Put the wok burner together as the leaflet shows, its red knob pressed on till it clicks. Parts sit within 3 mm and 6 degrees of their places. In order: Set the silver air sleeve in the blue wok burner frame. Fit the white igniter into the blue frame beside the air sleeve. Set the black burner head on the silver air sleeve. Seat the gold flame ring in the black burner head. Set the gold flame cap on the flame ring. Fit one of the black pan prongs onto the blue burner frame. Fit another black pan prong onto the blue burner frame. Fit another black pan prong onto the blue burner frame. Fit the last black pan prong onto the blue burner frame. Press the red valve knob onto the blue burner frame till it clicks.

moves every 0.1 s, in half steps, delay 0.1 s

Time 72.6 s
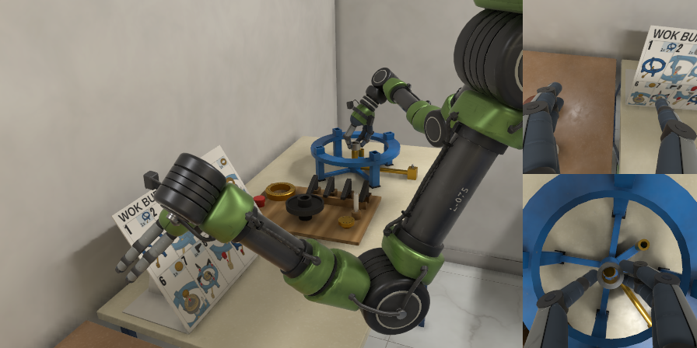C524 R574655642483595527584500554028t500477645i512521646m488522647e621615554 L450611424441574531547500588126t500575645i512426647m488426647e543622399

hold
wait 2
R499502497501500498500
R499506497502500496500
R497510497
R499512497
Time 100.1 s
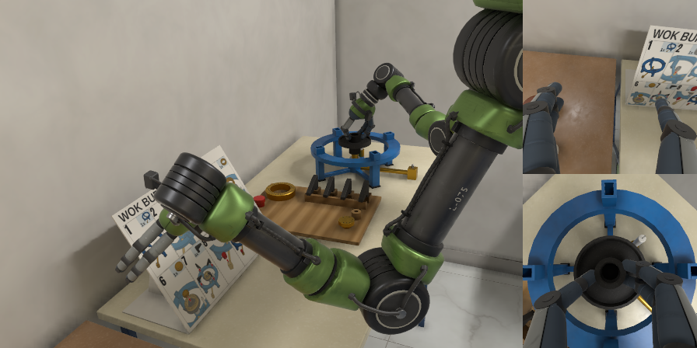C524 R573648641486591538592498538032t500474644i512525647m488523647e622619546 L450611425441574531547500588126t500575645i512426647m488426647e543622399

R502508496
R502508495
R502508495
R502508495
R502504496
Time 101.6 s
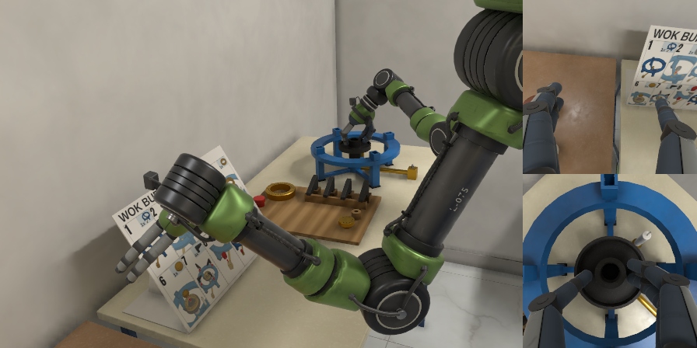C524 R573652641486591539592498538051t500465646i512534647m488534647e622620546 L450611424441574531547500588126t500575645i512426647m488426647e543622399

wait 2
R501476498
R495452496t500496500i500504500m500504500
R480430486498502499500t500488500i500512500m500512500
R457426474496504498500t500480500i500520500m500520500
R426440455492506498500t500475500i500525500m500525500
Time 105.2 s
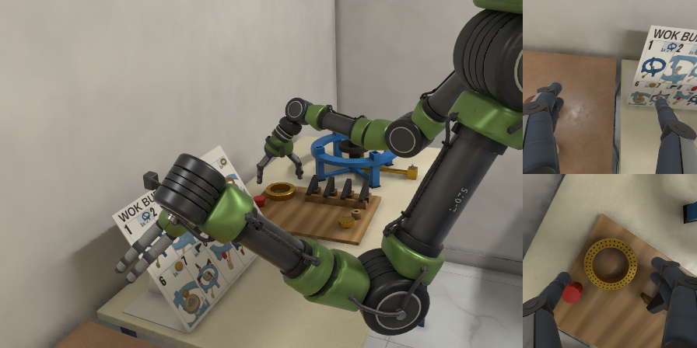C524 R505663601496598519598500521114t500434645i512565646m488565647e591612539 L450611424441574531547500588126t500575645i512426647m488426647e543622399

R504536500
R504550502
R504552502
R504544502
R503534499
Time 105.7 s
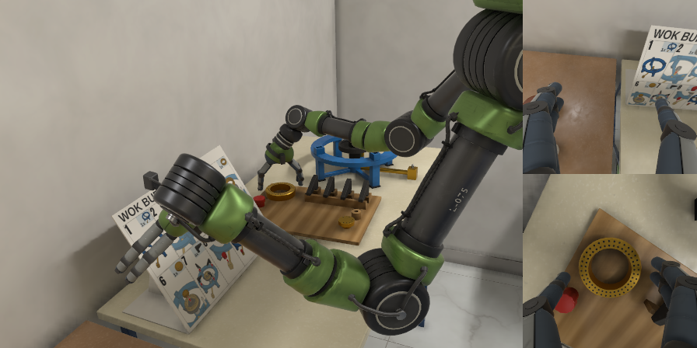C524 R506670602496598518598500521114t500434645i512565646m488565647e591612539 L450611424441574531547500588126t500575645i512426647m488426647e543622399

R503520499
hold
hold
Rt500505500i500495500m500496500
Rt500506500m500495500
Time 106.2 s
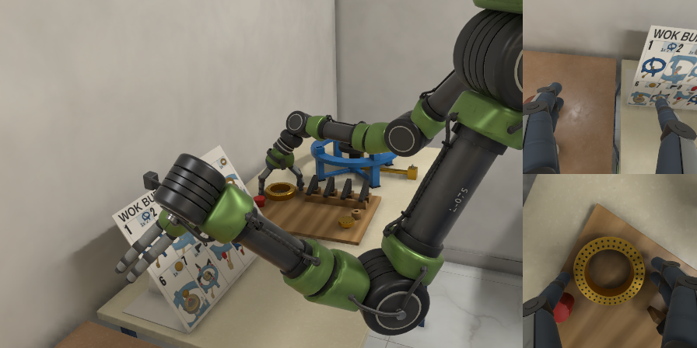C524 R506674602496598518598500521114t500434645i512565646m488565647e591612539 L450611424441574531547500588126t500575645i512426647m488426647e543622399

Ri500495500
Rt500505500i500494500m500495500
Rt500505500i500494500m500495500
Rt500505500i500494500m500495500
Rt500501500i500494500m500495500
Rt500499500i500499500m500495500
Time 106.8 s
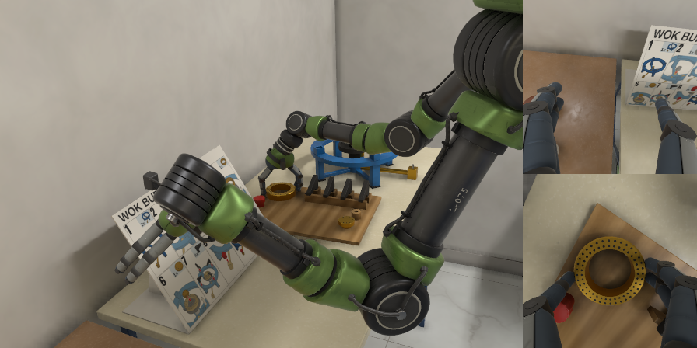C524 R506674602496598518598500521096t500443645i512555646m488556647e591612539 L450611424441574531547500588126t500575645i512426647m488426647e543622399

Rm500495500
Rt500505501i500496501m500498501
Rt500514501i500490501m500493501
Rt500522500i500484500m500487500
Rt500524500i500482500m500484500
Ri500481500m500483500
R503498499
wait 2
R503472499
R506444501
R517404510
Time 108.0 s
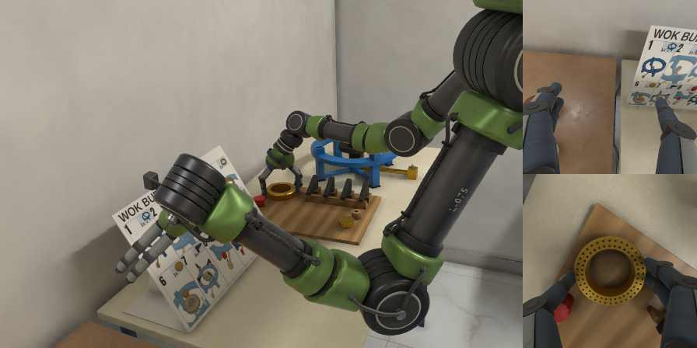C524 R506673602496598518598500521092t500445645i512554646m488553647e591612539 L450611424441574531547500588126t500575645i512426647m488426647e543622399

R534378518
R560366532
R582372546
R605390559
R620412568
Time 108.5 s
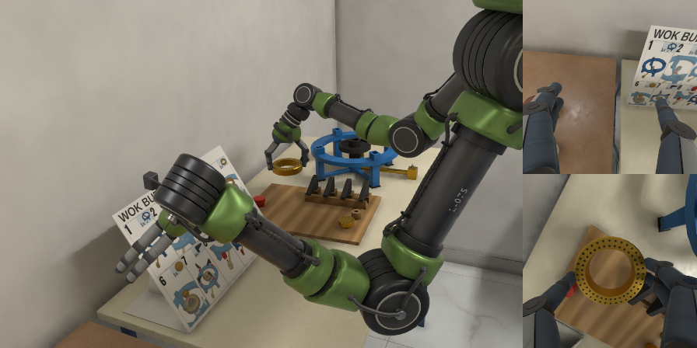C524 R514652606496598518598500521092t500445645i512554646m488553647e594613541 L450611424441574531547500588126t500575645i512426647m488426647e543622399

R631432575
R638450579
R641464580
R643472581
R645480582
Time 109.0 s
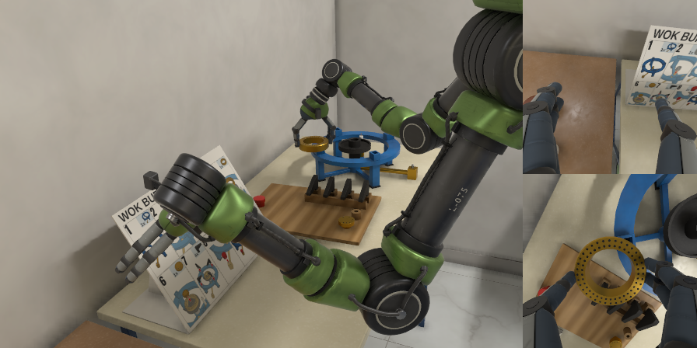C524 R538641621496598518598500521092t500445645i512554646m488553647e603614547 L450611424441574531547500588126t500575645i512426647m488426647e543622399

R645486582
R643494581
R639502577
R616516564
R588526549
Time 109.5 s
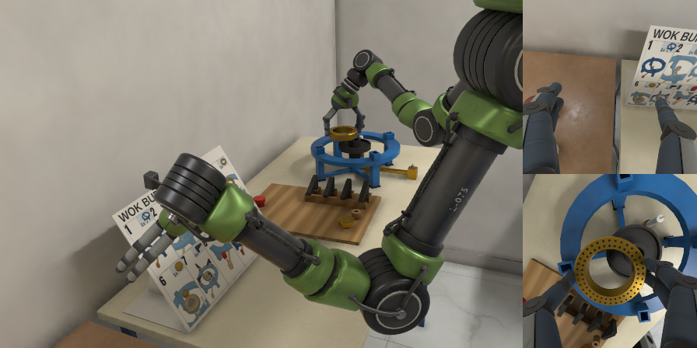C524 R565640636496598518598500521092t500445645i512554646m488553647e614613554 L450611424441574531547500588126t500575645i512426647m488426647e543622399

R555524529
R529514513
hold
hold
hold
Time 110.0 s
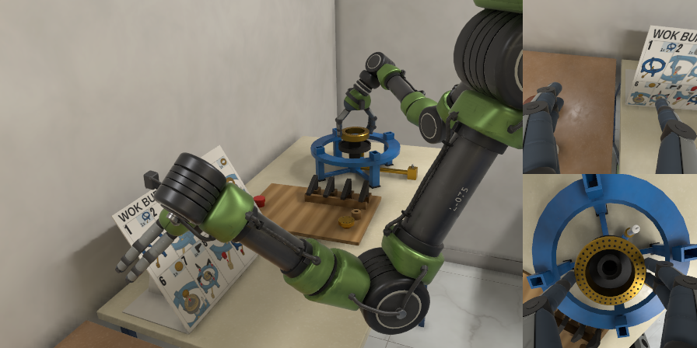C524 R573644642496598518598500521092t500445645i512554646m488553647e618612556 L450611424441574531547500588126t500575645i512426647m488426647e543622399

hold
hold
hold
R500494496
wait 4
R501498498
R501502498
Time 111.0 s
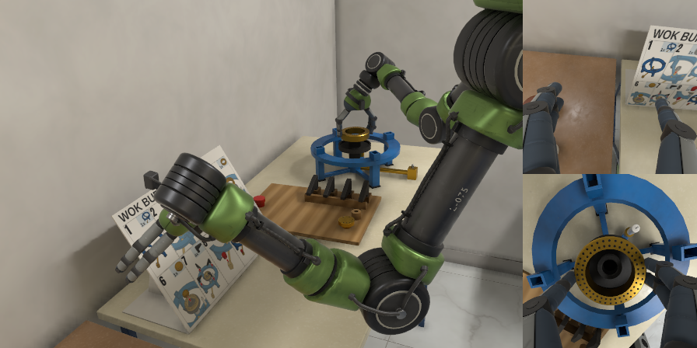C524 R573644641496598518598500521092t500445645i512554646m488553647e618613556 L450611424441574531547500588126t500575645i512426647m488426647e543622399

R499508497
R499510497
R500512496
R502512496
R502512496
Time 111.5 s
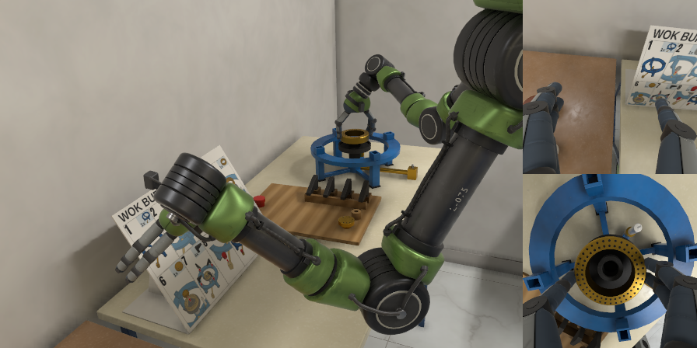C524 R573646641496598518598500521092t500445645i512554646m488553647e618613555 L450611424441574531547500588126t500575645i512426647m488426647e543622399

R501512498
R501512498
R501512498
R502512496
R502512496
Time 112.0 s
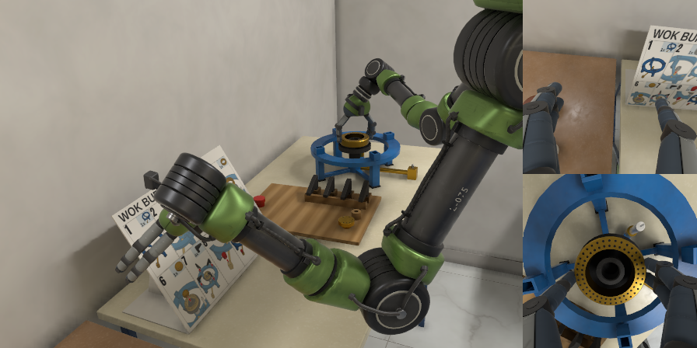C524 R573649642496598518598500521092t500445645i512554646m488553647e618613555 L450611424441574531547500588126t500575645i512426647m488426647e543622399

R502512496
R502508496
R501506498t500516500i500487500m500488500
R501502498t500505500i500496500m500496500
Rt500499500i500501500m500501500
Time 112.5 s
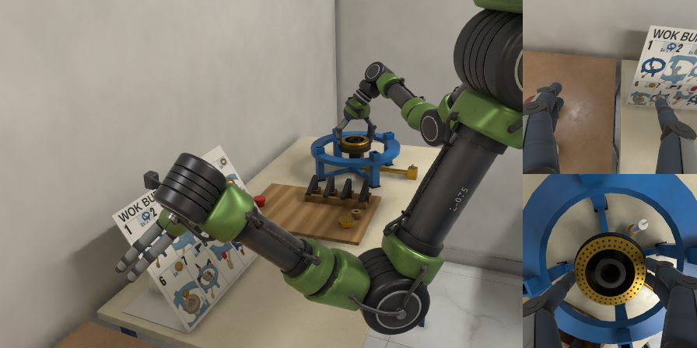C524 R573652641496598518598500521092t500445645i512554646m488554647e619614554 L450611424441574531547500588126t500575645i512426647m488426647e543622399

Rt500498500i500502500m500502500
Rt500497500i500503500m500503500
Rt500496500i500504500m500504500
Rt500495500i500505500m500507500
Rm500505500
hold
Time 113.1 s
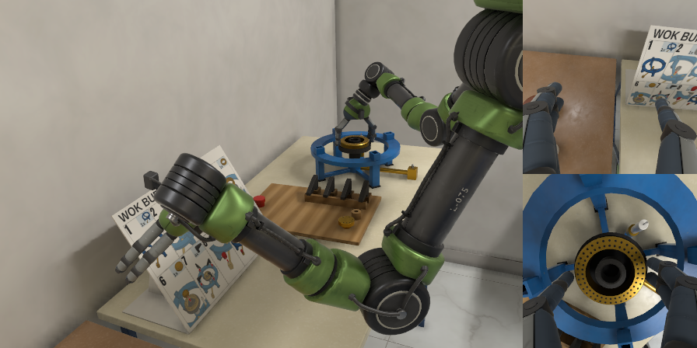C524 R573652641496598518598500521104t500438645i512560646m488560647e619614555 L450611424441574531547500588126t500575645i512426647m488426647e543622399

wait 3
R502480496
R501462489t500505500i500495500m500496500
R494450464t500513500i500487500m500488500
R487450437500502500500t500513500m500488500
R479464402500504500500t500513500i500488500m500488500
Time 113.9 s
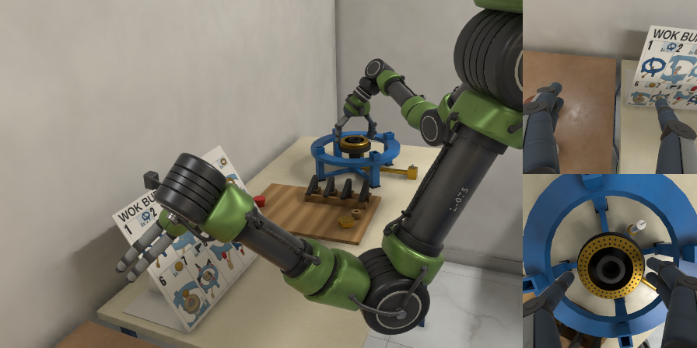C524 R573648640496598518598500521097t500442645i512556646m488557647e619614554 L450611424441574531547500588126t500575645i512426647m488426647e543622399

R473476376500506500500t500513500i500488500m500488500
R470492359500508500500t500511500i500489500m500488500
R469500352500508500500t500504500i500497500m500497500
R469508352498508499500t500510499i500492500m500493500
R469514352498508499500t500502500i500499500m500499500
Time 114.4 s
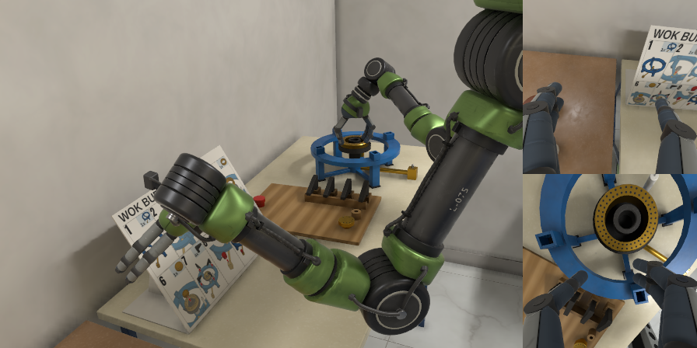C524 R567644616497598519599500517063t500460645i512540646m488541647e620624535 L450611424441574531547500588126t500575645i512426647m488426647e543622399

R469518352498508499500t500509499i500493499m500492499
R469520352t500498501i500499500m500499500
R469522352499506502500i500500501
R469524352499506502500i500502501
R469526352499508502500t500498500i500501500
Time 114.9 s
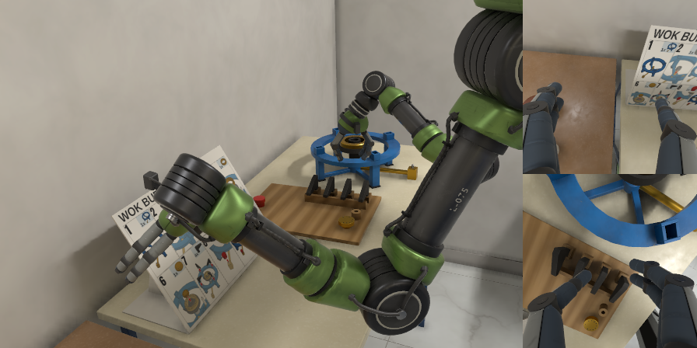C524 R561647591498598518599499513055t500464646i512536646m488536647e624630519 L450611424441574531547500588126t500575645i512426647m488426647e543622399

R470526354500508500500
R470530354500508500500
R469534356500508500500
R470540359499506502500
R473544367499506502500
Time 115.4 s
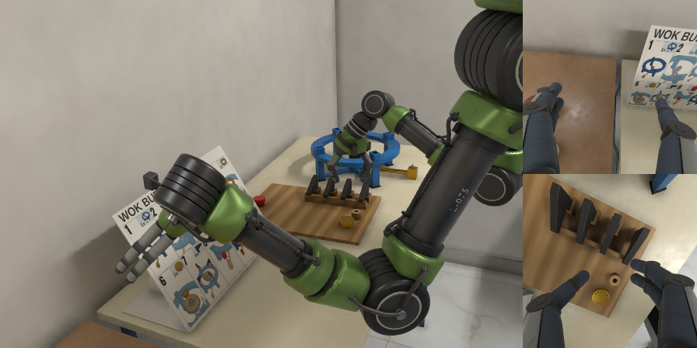C524 R555652564499598519600499508058t500462646i512537647m488537647e634632503 L450611424441574531547500588126t500575645i512426647m488426647e543622399

R478548389
R486550416497504501500
R492538450
R496522474
hold
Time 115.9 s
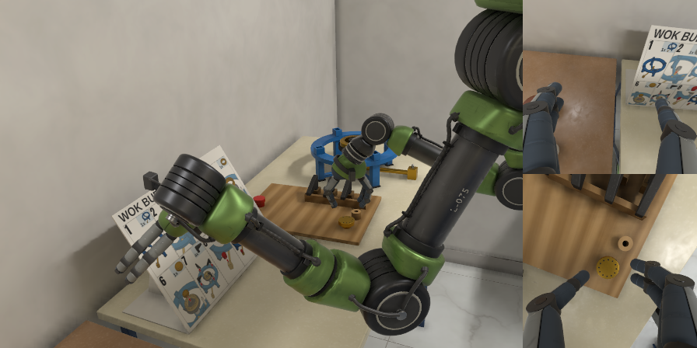C524 R551661544500598518600499505058t500462646i512537647m488537647e643632498 L450611424441574531547500588126t500575645i512426647m488426647e543622399

hold
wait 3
R502500501
R503502503
hold
hold
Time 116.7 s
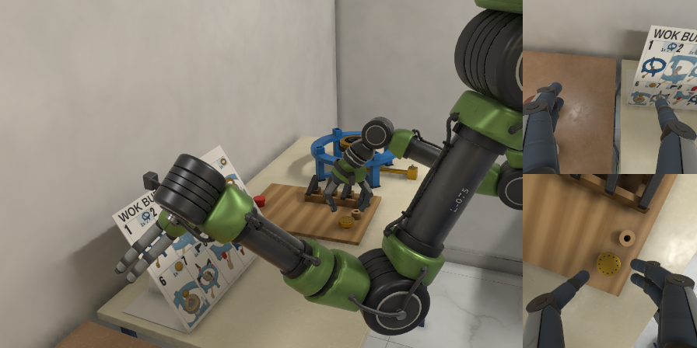C524 R550662542499598518600500504058t500462646i512537647m488537647e644632498 L450611424441574531547500588126t500575645i512426647m488426647e543622399

hold
hold
R499520502502500501500
R497540503
R497554503
R497554501
